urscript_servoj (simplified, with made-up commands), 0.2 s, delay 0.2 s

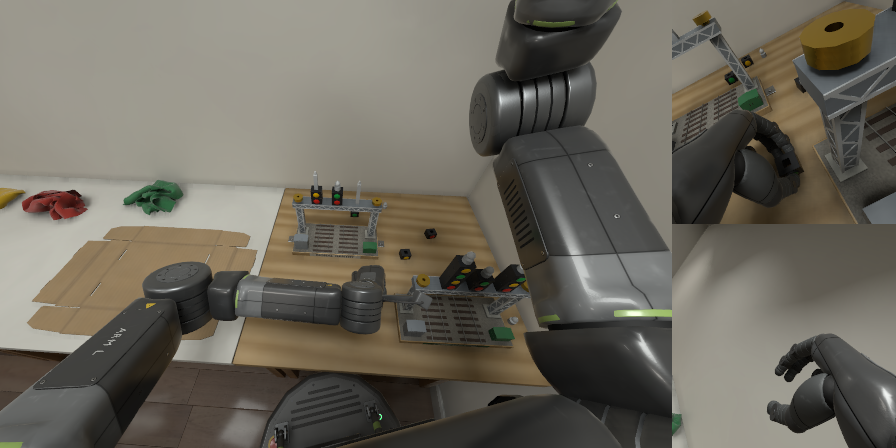R joints 107 13 -20 97 56 -93 29, 435 -33 687, 54 49 -68, 55 41 73, 31, tips 14 23 124, 24 70 125, 6 70 125, -10 40 66, -22 39 59. L joints 63 0 -97 106 20 -80 99, 322 -180 19, -7 -25 -97, -96 27 0, 22, tips 15 -27 124, 24 -64 125, 6 -64 125, -10 -40 63, -21 -39 57. Torso joints 259. Base. Head -11 46. Camera 106 -17 584, 63 -13 -76, -19 -98 1
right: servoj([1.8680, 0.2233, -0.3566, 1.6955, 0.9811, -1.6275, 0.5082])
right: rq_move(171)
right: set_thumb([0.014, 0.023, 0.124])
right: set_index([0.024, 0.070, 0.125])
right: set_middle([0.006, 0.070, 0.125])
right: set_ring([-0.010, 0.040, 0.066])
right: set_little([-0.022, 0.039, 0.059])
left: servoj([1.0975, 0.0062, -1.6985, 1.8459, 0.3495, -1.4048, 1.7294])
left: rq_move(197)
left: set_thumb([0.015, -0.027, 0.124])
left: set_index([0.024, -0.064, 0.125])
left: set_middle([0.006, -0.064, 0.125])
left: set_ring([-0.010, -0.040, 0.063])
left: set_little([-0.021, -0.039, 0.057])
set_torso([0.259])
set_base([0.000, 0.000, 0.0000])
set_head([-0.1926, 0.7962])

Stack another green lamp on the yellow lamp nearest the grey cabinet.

right: set_thumb([0.015, 0.023, 0.124])
right: set_little([-0.021, 0.039, 0.059])
left: servoj([1.1303, 0.0076, -1.6510, 1.8856, 0.3974, -1.4504, 1.7082])
left: rq_move(236)
left: set_thumb([0.017, -0.046, 0.118])
left: set_index([0.023, -0.053, 0.122])
left: set_middle([0.005, -0.055, 0.121])
left: set_ring([-0.010, -0.040, 0.059])
left: set_little([-0.021, -0.040, 0.054])
set_base([0.000, 0.000, 0.0002])
